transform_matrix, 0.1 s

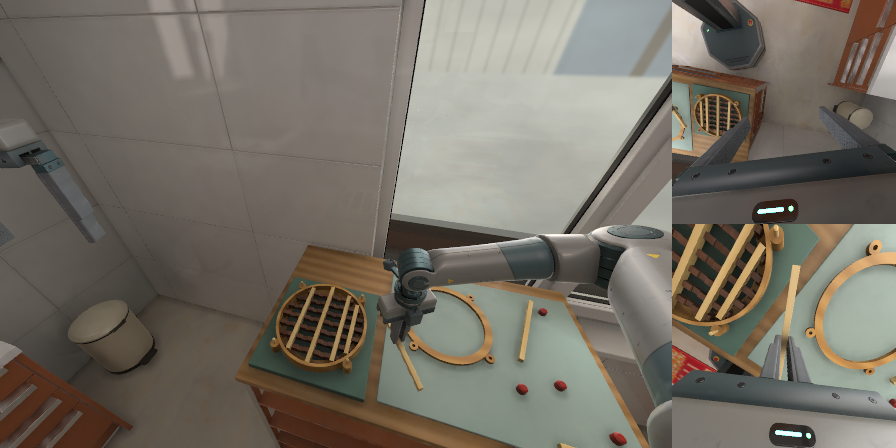R 486 -197 104, 0 0 -100, 18 -98 0, 11. L 475 425 500, 0 0 -100, 0 100 0, 128. Base. Camera 143 -5 741, 80 -6 -59, -7 -100 0
right matrix: 0.983 0.185 -0.003 0.486 0.185 -0.983 -0.004 -0.197 -0.003 0.004 -1.000 0.104; gripper: 0.011
left matrix: -1.000 0.000 -0.002 0.475 0.000 1.000 0.001 0.425 0.002 0.001 -1.000 0.500; gripper: 0.128
base: 0.000 0.000 0.000

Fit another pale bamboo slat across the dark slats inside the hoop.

right matrix: 1.000 -0.024 -0.003 0.513 -0.024 -1.000 0.004 -0.143 -0.003 -0.004 -1.000 0.112; gripper: 0.000
left matrix: -1.000 0.000 -0.001 0.475 0.000 1.000 0.001 0.426 0.001 0.001 -1.000 0.499
